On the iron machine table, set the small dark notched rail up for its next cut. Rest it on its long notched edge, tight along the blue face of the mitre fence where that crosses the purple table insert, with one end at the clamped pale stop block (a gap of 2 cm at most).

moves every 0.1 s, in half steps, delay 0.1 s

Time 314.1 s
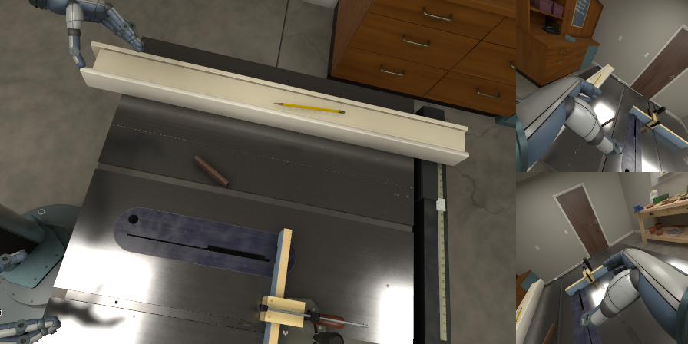C567 R441652258574544551558495419093t515490622i521603619m504605623r487605619l472601598e333617194 L452653367544544422415492448093t515510622i521397619m504395623r487394619l472398598e408602314

hold
Lm500501500
Li498500500m500515501r500508502l500502501
Li496500500m500539494r500536501l501519507
Li495500500m501558477r501558485l504543503
Lm502551466r503561465l509560482
Lm502530470r504539462l509549468
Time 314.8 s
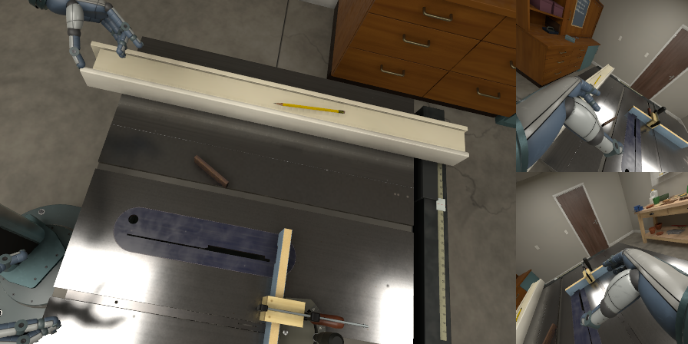C567 R441652258574544551558495419093t515490622i521603619m504605623r487605619l472601598e333617194 L452653367544544422415492448075t515510622i517397619m505444611r487441615l474429605e408602314

Li499500500r503517472l507526470
Lm501503493r501504487l503508483
Ll501501495
Lr500501498l501501498
L506502500502500499500r500501498l501500499
L515506500507502496500e500500500
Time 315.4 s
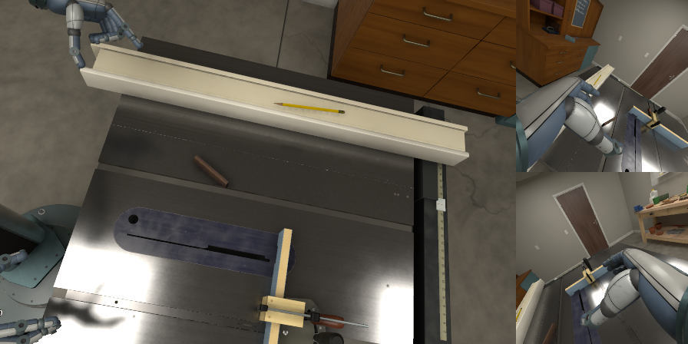C567 R441652258574544551558495419093t515490622i521603619m504605623r487605619l472601598e333617194 L452653367544544422415492448065t515510622i516397619m506463587r491468580l481467572e408602314

L525512501512502495500e496498501
L535516499517502492500r500500499e496498499
L544520500519500491500e498500499
L552522498524500490500e499500498
L561522498526498489500e499500498
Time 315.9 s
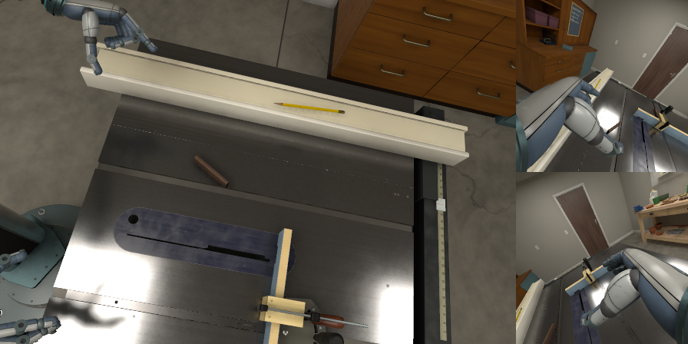C567 R441652258574544551558495419093t515490622i521603619m504605623r487605619l472601598e333617193 L460657367546551427414504449065t515510622i516397619m507463587r491469579l482468571e407602314

L567524498527494487500e497500497
L569528496527490487500e497500497
L570530494525488490500e497500495
L571532491525484492500e495500495
L570534488522480496500e494500492
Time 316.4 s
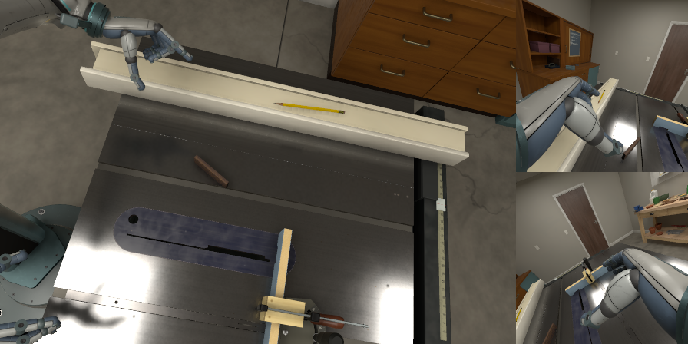C567 R441652258574544551558495419093t515490622i521603619m504605623r487605619l472601598e333617194 L478664367555561443418525449065t515510622i516397619m507463587r491469579l482468571e407601314

L562538486519478499500e496500493
L553542481515478504500e494502492
L544548477512476510500e492502492
L531552471509478513500e492500492
L520556466506480516500e494500492
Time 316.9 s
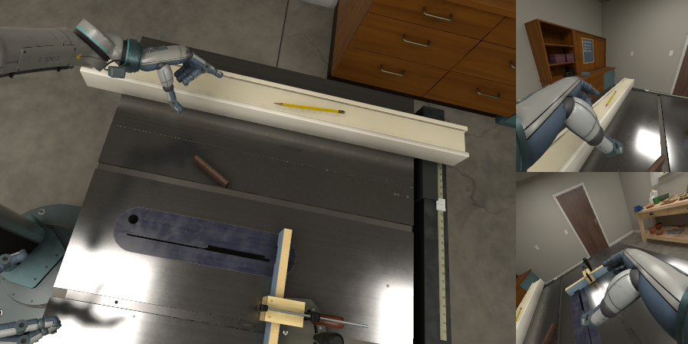C567 R441652258574544551558495419093t515490622i521603619m504605623r487605619l472601598e333617194 L495675363562570465428533439065t515510622i516397619m507463587r491469579l482468571e405601313

L508558463502480521500e492500492
L499558458499482525500e491500493
L491556456497486524500e491500495
L483554456497490524500e493500496
L480546459496492524500e493498496
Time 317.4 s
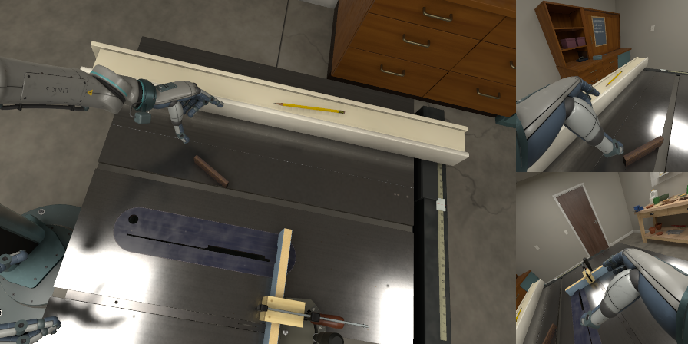C567 R441652258574544551558495419093t515490622i521603619m504605623r487605619l472601598e333617194 L497690354554581476434523428065t515510622i516397619m507463587r491469579l482468571e404601311

L481540464496494522500e494498498
L482532468497496518500e494500500
L484524475496498513500e496498501
L490514485498498508500e498498501
L496508493499500504500e499498502
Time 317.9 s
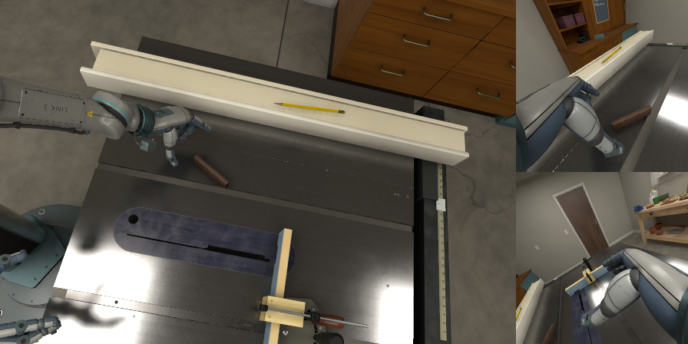C567 R441652258574544551558495419093t515490622i521603619m504605623r487605619l472601598e333617194 L491702344538589476436507424065t515510622i516397619m507463587r491469579l482468571e402601310

L499502498e499500502
Le499500502
hold
hold
L509510496500498500500t500488500i500511503
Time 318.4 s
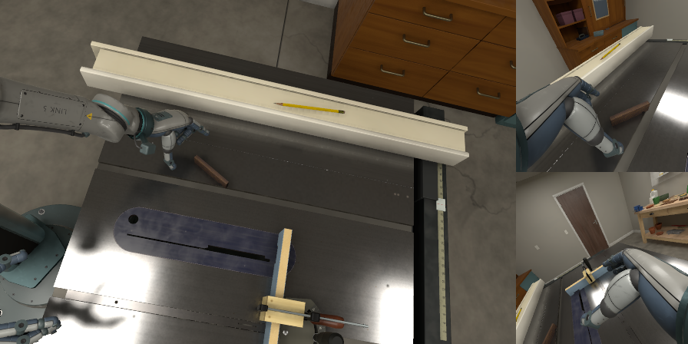C567 R441652258574544551558495419093t515490622i521603619m504605623r487605619l472601598e333617193 L490703343537590475436505424065t515510622i516397619m507463587r491469579l482468571e402601310

L517518490
L523524486500498500500t500489500i500510503
L523528486t500488500i499508502
L520528489500498500500t500489500i499509501
L513528491t500490500i500511501
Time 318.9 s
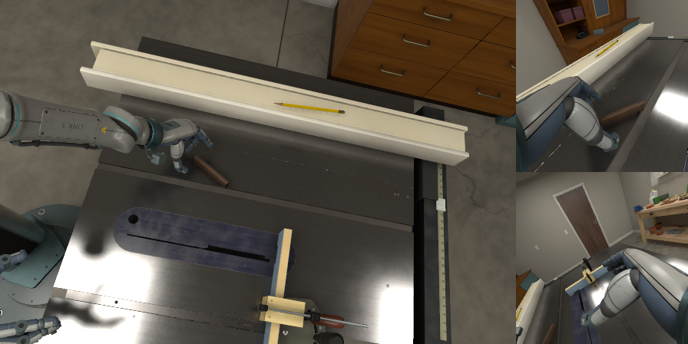C567 R441652258574544551558495419093t515490622i521603619m504605623r487605619l472601598e333617194 L495709340537590476437505423042t515494622i515410622m507463587r491469579l482468571e409605306

L508526494t500493500i500513501
L505524495t500495500i500515500
L505522497t500496500
L502520499t500495500
L502512501t500494500
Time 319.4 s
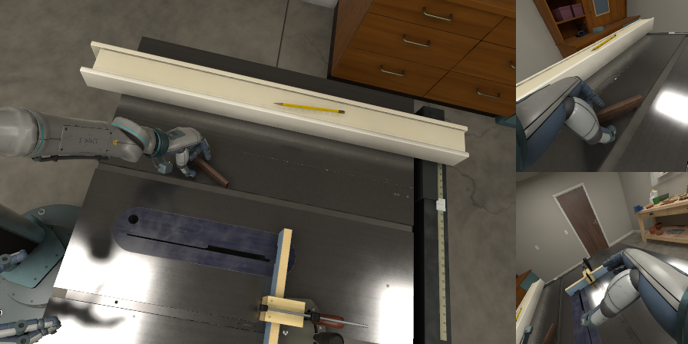C567 R441652258574544551558495419093t515490622i521603619m504605623r487605619l472601598e333617194 L497715338537590476437505422022t515483622i515430623m507463587r491469579l482468571e416609302

L500504500t500492499
Lt500503499i500499500
Lt500493498i501511499m500501498r500500498l501500498
Lt500497500i500501500m499500500r500500499l501500500
Lt500498500i500499500m500500501
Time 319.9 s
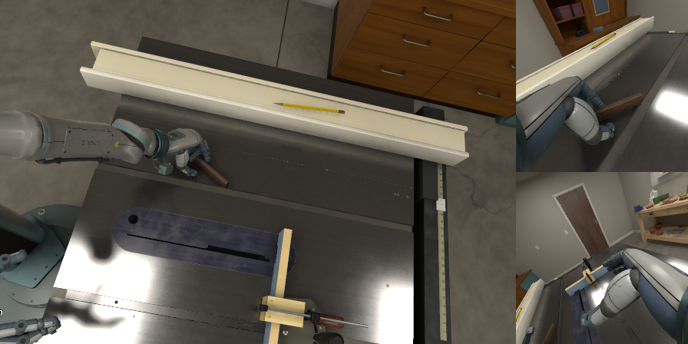C567 R441652258574544551558495419093t515490622i521603619m504605623r487605619l472601598e333617194 L497716338537590476437505422013t515477621i515435622m507464586r491469578l482468570e418610301

Lt500498501i500501500m500500501l500500501
Lt500497501i500502500
Li500502500
Lt500495500i500502500
Lt500494500i501504500
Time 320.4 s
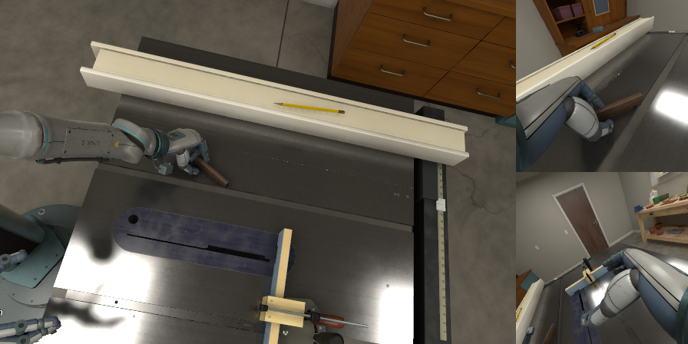C567 R441652258574544551558495419093t515490622i521603619m504605623r487605619l472601598e333617193 L497716338537590476437505422008t515473622i515435623m506464587r491469578l482468570e418610301

Li501505499
Lt500495500i501505499
Lt499495500
Li499497501
Lt500496500
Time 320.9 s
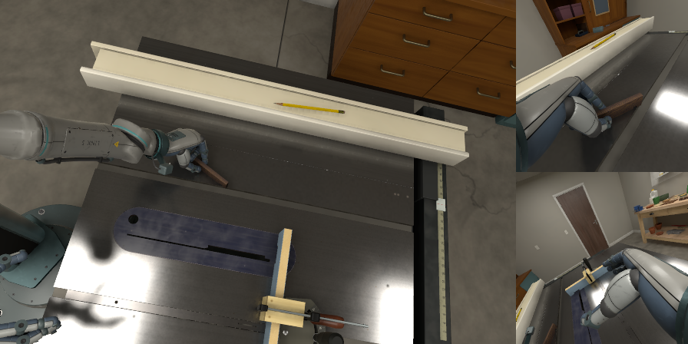C567 R441652258574544551558495419093t515490622i521603619m504605623r487605619l472601598e333617193 L497716338537590476437505422000t515465622i517441622m506464587r491469578l482468570e418610301

Lt500496500
Li500504500
hold
Li501505499
Lt501489496i501507498m500500499r500500499l501500500
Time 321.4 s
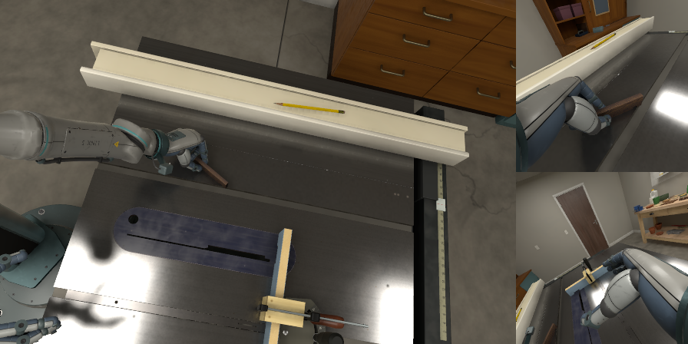C567 R441652258574544551558495419093t515490622i521603619m504605623r487605619l472601598e333617193 L497716338537590476437505422000t515462623i516440622m506464587r491469578l482468570e418610301

Lt503478490i503518494m500502496r500501496l501501497
L500498500t504473486i504523491l502501496
L503484497i504524491m500502496r500501496
L507466491m500502496r500501496l502500496
L512448478500504500500t503476488i503523491m500502496r500501496l502500496
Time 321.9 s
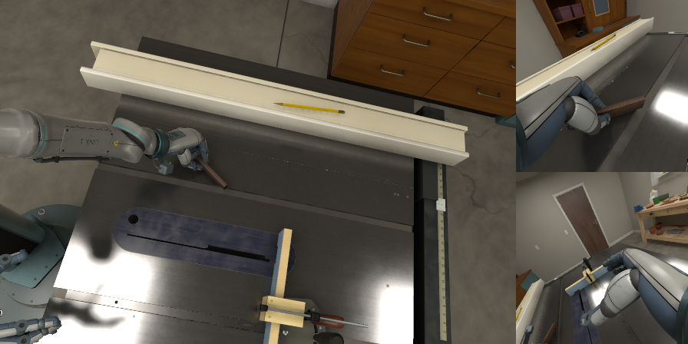C567 R441652258574544551558495419093t515490622i521603619m504605623r487605619l472601598e333617193 L498714338537590476437505422000t515460622i518441622m506464584r492470574l483469566e417609301

L523442463500510500500t503480491i502518494m500502496r500501496
L537458442500520500500t503484493i500513496m500502496r500501496l501501496
L547480426500528500500t503488495i499509497m500501496r500501496l500501496
L554498417499532502500t504491497i499505499m501501496r500501496
L554506415498532501500t504492497i500503499m501501496r500501496l500500498
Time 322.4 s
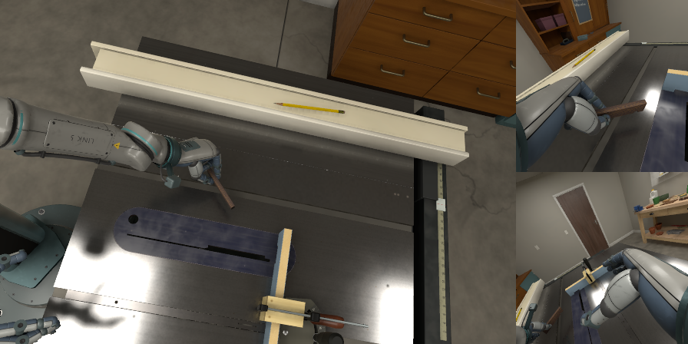C567 R441652258574544551558495419093t515490622i521603619m504605623r487605619l472601598e333617193 L506704323532590471425505434000t514461622i516441622m506466580r492471569l483470560e410605306

L553508413498534499500t503490497i501506499m500501496r500500497l500499500
L553508413499534498500t502489496i501509498m500501496r500500497l500499499
L556508412499536498500t501488495i501510497m500501496
L554508415498534499500m500501496r500500497
L550508423498532499500m500501496
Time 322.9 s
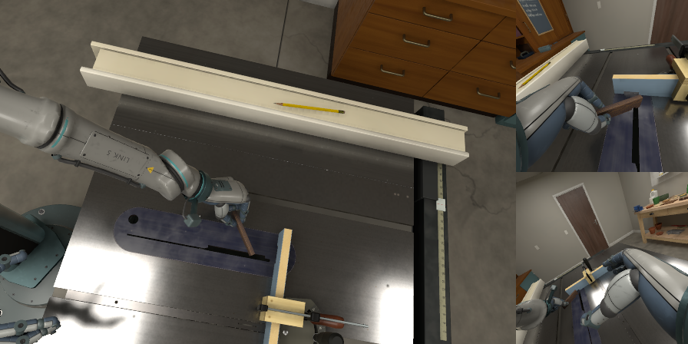C567 R441652258574544551558495419093t515490622i521603619m504605623r487605619l472601598e333617194 L521706299521590462408505461000t516460622i516441622m507467574r492472566l483469557e422608313

L547506428498530499500t502486494i502513496r500499498l501500500
L536504446500522500500t503480490i503521493l501500501
L524502465501514498500t504475487i505526490
L509502484t504475487m500500499l501500500
L501500496498502499500t504477489i504522492r499500498
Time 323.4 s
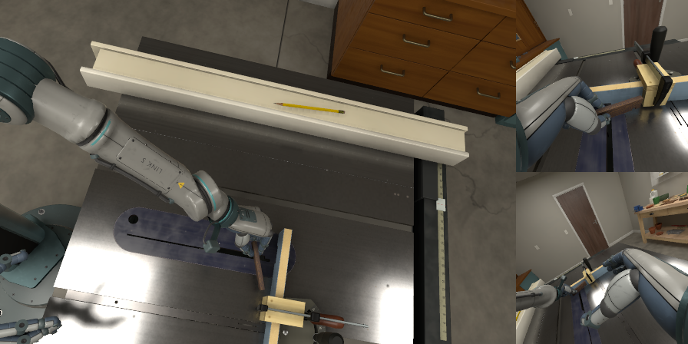C567 R441652258574544551558495419093t515490622i521603619m504605623r487605619l472601598e333617194 L530707284513590458402505481000t515460622i516442622m507468571r492471565l483469557e434614322

Lt503481492i503517494m500500499
Lt502484494i502514496
L502504499t502488495i501510497r500500498
L507512498498498501500t502489496i501509498l500500501
L516522496496494505500t502490496i501508498
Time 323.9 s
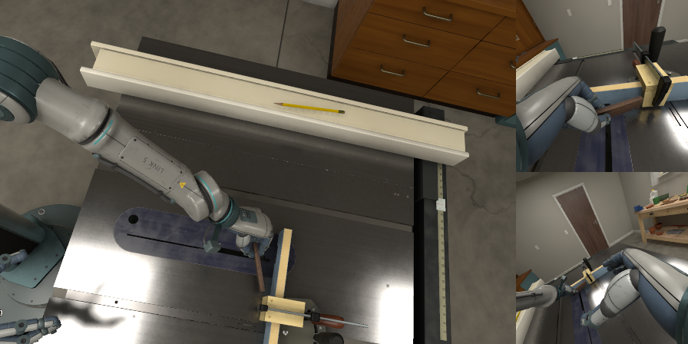C567 R441652258574544551558495419093t515490622i521603619m504605623r487605619l472601598e333617194 L531708283512590458402505481000t515460622i516441622m507468570r492471564l483469556e435615322

L521532498494492507500i502509497
L523538498495492505500
L519534499497496503500
L511522497t502484493i502516495m500500501r500499500l501500502
L502512499t504474487i504527490m500500502
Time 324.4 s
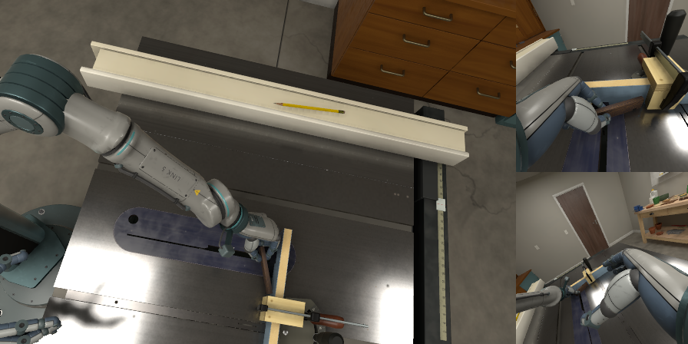C567 R441652258574544551558495419093t515490622i521603619m504605623r487605619l472601598e333617194 L536716283511589455403500476000t516460622i517440622m507468570r492471564l483469557e442622321

Lt505468481i506534484m500500501
Lt506467481r499500498l501500500
Lt505472485i505527488m500500499
Lt503482492i503518494r500500498
L500500500t501493498i501506499r501500500l500500501
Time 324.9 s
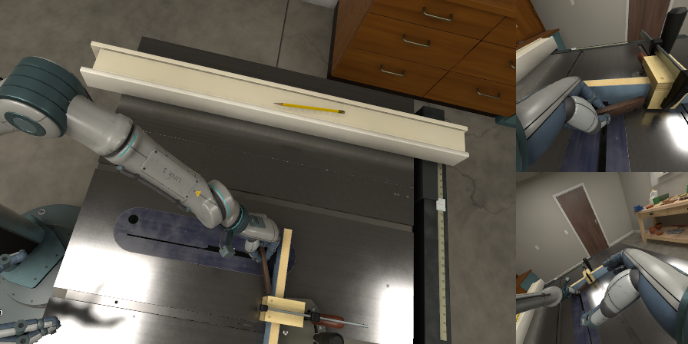C567 R441652258574544551558495419093t515490622i521603619m504605623r487605619l472601598e333617194 L536717282511588455403500476000t515460622i517442622m507468571r492471564l483469557e442623321

L500496500t500501500i500499500m500500501r500500501l500500501
L498484499t500503500i499497501
L492470498500498500500t500504499i499495501
L477464492498492499500t500518499i498484501m500499507r499499505l500500506
L464468486500482500500t500520500i499483501m500498510r499499506l500500505
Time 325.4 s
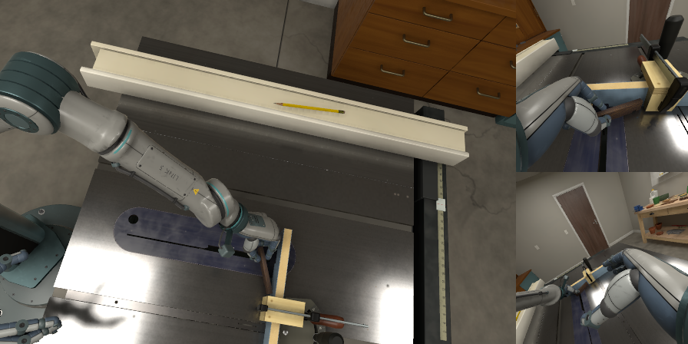C567 R442652258574544551558495419093t515490622i521603619m504605623r487605619l472601598e333617193 L535713282511588455403500475000t515464622i516437622m507467572r492471566l483469558e441620321

L457482482500474500500t500516500i499488500l500499509
L454500479500468500500t500507500m500498505r500499503
L467522485500468500500m500499503r500499503
L484538489500472500500m500499503r500499503l500498504
L500544494498476499500m499499503r500499503l500499502
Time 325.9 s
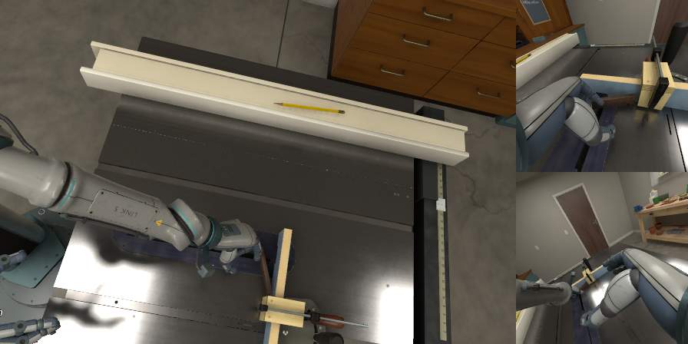C567 R441652258574543551558495419093t515490622i521603619m504605623r487605619l472601598e334617194 L525712278523588458413500451024t515483622i515423623m507465583r492469574l482469567e426617298

L510538494498480499500m499499503l500499502
L518522497500490500500r500500502l500500502
L523508498
L527502501
L527500501l501500501
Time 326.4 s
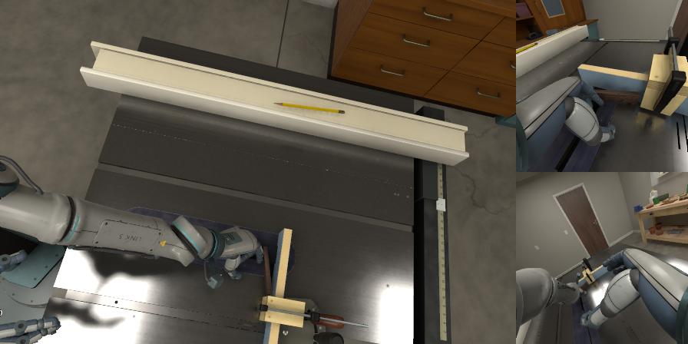C567 R441652258574544551558495419093t515490622i521603619m504605623r487605619l472601598e333617194 L529718277528587460419500442025t515483622i515422623m506464586r492469578l481468570e426625287

L527500501
L523498500
L514500502m500500501
hold
hold
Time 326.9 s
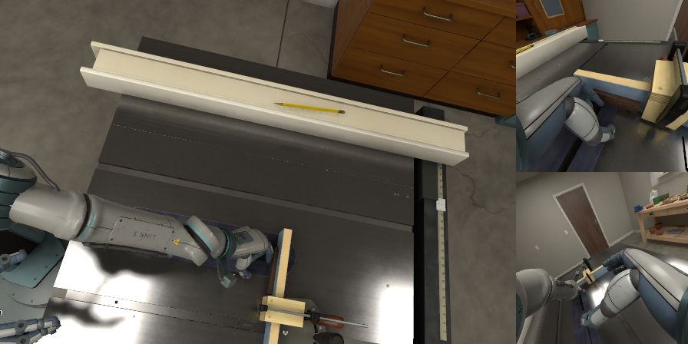C567 R441652258574543551558495419093t515490622i521603619m504605623r487605619l472601598e333617194 L534718277528588461419500442023t515483622i515425623m506464586r492469578l482468570e430628289

Li500497500
L499498498t500506500i501489500
L485496500t500512500i501480499
L472488503i501479498
L457470507i501481497
L446450508t500503500i500492498
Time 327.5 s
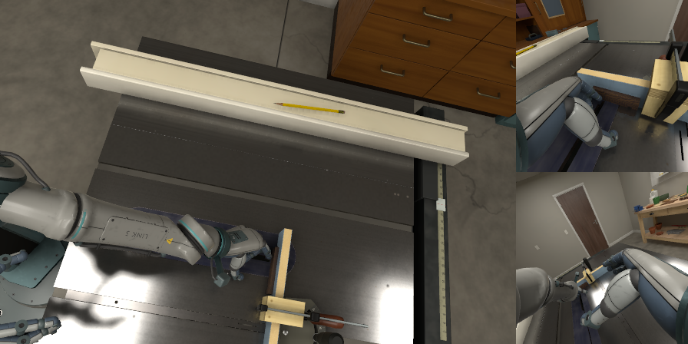C567 R441652258574544551558495419093t515490622i521603619m504605623r487605619l472601598e333617193 L530717278528587460419500442043t515493622i516407622m506464587r492469578l482468570e428626288

L442436509i499503501
L444430507i499508502
L448430508
L452438508e441456532
L465454505
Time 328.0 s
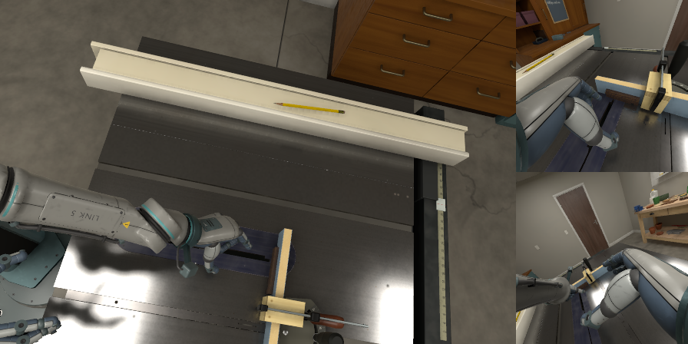C567 R441652258574543551558495419093t515490622i521603619m504605623r487605619l472601598e333617193 L516699280529587461419500441044t515495622i515409622m506464587r492469578l482468570e411612292

L477468502
L489486501
L498496501
hold
hold
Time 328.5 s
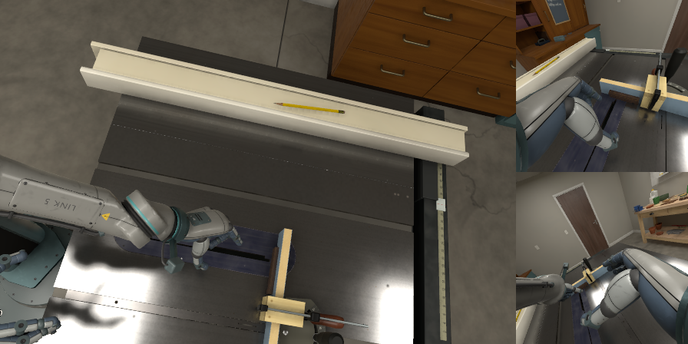C567 R441652258574544551558495419093t515490622i521603619m504605623r487605619l472601598e333617193 L511693281528587461419500441043t515495622i515410622m506464587r492469578l482468570e404607296

hold
hold
hold
hold
hold
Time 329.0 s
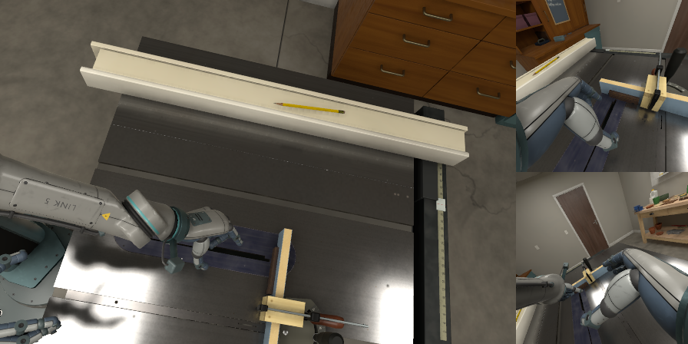C567 R441652258574544551558495419093t515490622i521603619m504605623r487605619l472601598e333617194 L511693281528587461419500442043t515495622i515410622m506464587r492469578l482468570e404607296

hold
hold
hold
hold
hold
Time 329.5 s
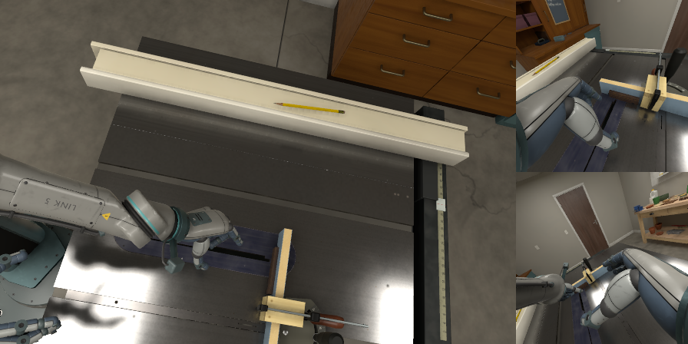C567 R441652258574544551558495419093t515490622i521603619m504605623r487605619l472601598e333617194 L511693281528587460419500442043t515495622i515410622m506464587r492469578l482468570e404607296

done
